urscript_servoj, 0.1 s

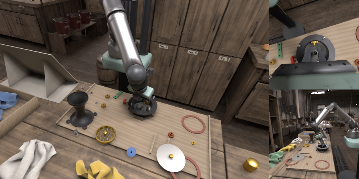R joints -15 45 25 92 1 64 47, 429 323 74, -41 9 -91, 20 98 0, 23. Torso joints 539. Camera 1011 462 610, -74 -24 -62, -36 93 6
servoj([-0.2615, 0.7779, 0.4381, 1.5991, 0.0188, 1.1161, 0.8205])
rq_move(202)
set_torso([0.539])

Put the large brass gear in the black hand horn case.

servoj([-0.2738, 0.7973, 0.4356, 1.6147, 0.0102, 1.0847, 0.8136])
